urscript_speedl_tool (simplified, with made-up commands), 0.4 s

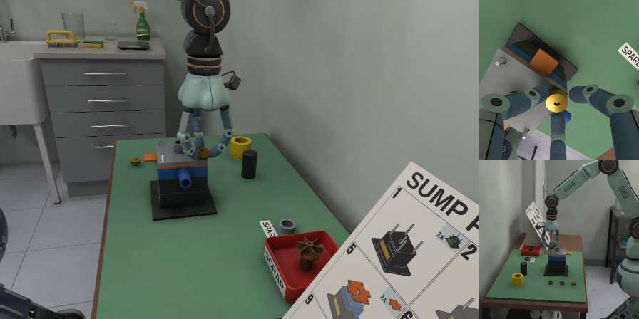R -55 287 617, 0 100 0, 39 0 -92, 29, tips 0 -22 147, 18 11 146, -21 10 147. Base. Camera 435, 3 45 90, 100 -6 0

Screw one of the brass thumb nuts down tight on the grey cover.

speedl(in_tool([0.000, 0.000, 0.000, 0.01, 0.01, -2.23]), a=5)
rq_move(202)
set_thumb([0.000, 0.000, 0.000])
set_index([0.003, 0.000, 0.003])
set_middle([0.001, 0.003, 0.001])
set_base([0.000, 0.000, 0.000])
